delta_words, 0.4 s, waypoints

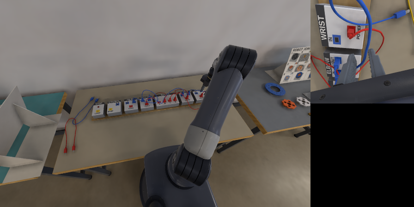R 353 630 560, -10 99 -7, 55 0 -84, 26. Base. Head -10 54. Camera 770, 0 81 59, 100 0 0

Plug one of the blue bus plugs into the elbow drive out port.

R right 14 down 5 near 10 tipnear 4 ccw 18 tipleft 4 B500500500 E501500
